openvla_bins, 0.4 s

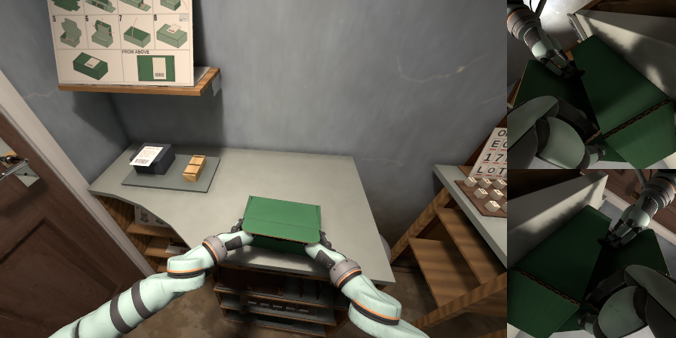R 165 160 546, 24 -45 86, -95 -28 12, 0, tips 11 34 103, 17 44 103, 4 45 103. L -18 138 576, 14 -46 87, -98 6 19, 0, tips 12 -33 103, 18 -44 103, 4 -45 103. Base. Head 8 34. Camera 1368, -2 -75 -66

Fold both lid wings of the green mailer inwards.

128 128 128 128 128 128 14 128 119 131 128 133 130 128 131 129 128 128 128 128 128 128 16 128 137 131 128 123 130 128 125 128 128 128 128 128 128
